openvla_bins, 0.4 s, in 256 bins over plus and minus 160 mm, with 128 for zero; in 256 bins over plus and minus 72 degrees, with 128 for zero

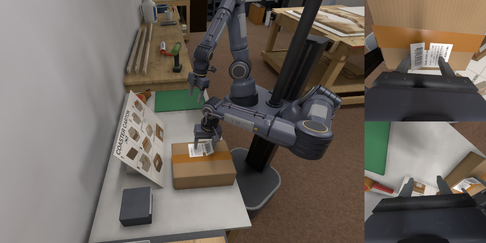R 67 -126 945, -13 81 57, 62 52 -59, 60. L 102 113 826, -6 74 67, -100 1 -9, 70. Base. Camera 1591, -3 -74 -68

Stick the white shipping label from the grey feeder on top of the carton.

128 128 128 128 128 128 139 127 135 134 129 133 123 163 128 128 128
